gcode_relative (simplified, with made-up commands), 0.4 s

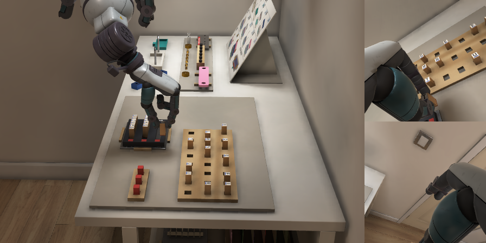R 669 -182 523, 0 0 -100, 100 0 0, 119, tips 21 -14 152, 30 130 154, 6 130 155. L 658 234 106, 1 1 -100, -97 -25 -2, 1, tips 21 -42 153, 24 -72 155, 9 -55 80. Camera 983 -1036 768, -19 87 -45, 98 21 -1

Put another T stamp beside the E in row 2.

T1 G91 G1 X-0.1 Y-0.2 Z0.0
T2 G91 G1 X-52.7 Y37.9 Z-18.8 A0.1 B0.1 C0.7 S0.3
